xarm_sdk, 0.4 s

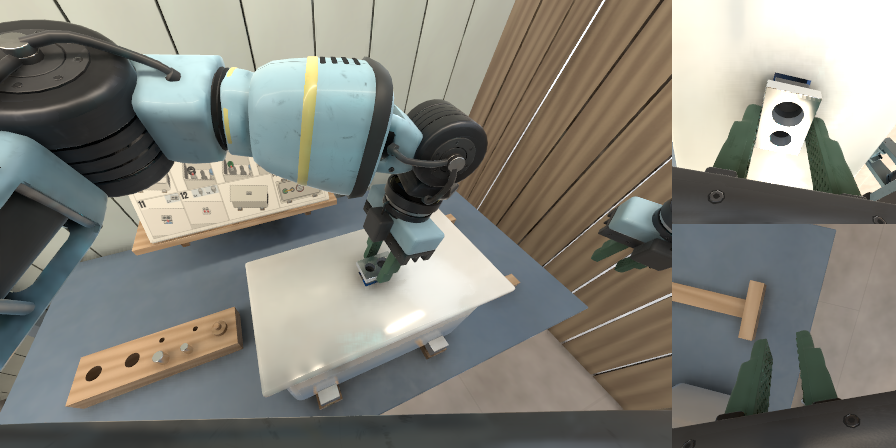R 402 -474 283, 24 -24 -94, -70 -71 1, 21. L 397 -74 289, -7 19 -98, -94 -34 0, 37. Base. Head -1 47. Camera 182 -1 616, 68 -1 -73, -2 -100 0
right.set_servo_cartesian([402.3, -474.1, 283.1, 179.7, -19.8, -44.3])
right.set_gripper_position(165)
left.set_servo_cartesian([397.0, -73.6, 288.6, 179.8, 11.5, -70.2])
left.set_gripper_position(289)
base.move(0.0, 0.0, 0.0)
head.move(-1.0, 47.1)

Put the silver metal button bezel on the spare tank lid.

right.set_servo_cartesian([402.5, -473.8, 283.3, 179.7, -19.8, -44.3])
left.set_servo_cartesian([397.1, -74.4, 270.5, 179.7, 11.5, -70.3])
left.set_gripper_position(212)
base.move(0.0, 0.1, 0.0)
head.move(-1.1, 47.1)
